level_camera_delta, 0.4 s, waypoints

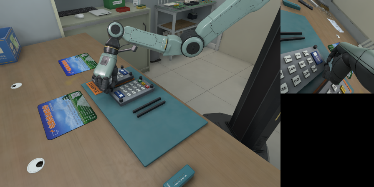R -151 483 641, -1 100 1, -43 0 -90, 4, tips 22 40 129, 24 73 131, 8 52 89, -14 49 80. Base. Camera 522, -2 62 78, 100 2 0

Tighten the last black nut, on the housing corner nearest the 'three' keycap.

R500499499502443499500t500499500i500500500m500500499r500500500 B500500500
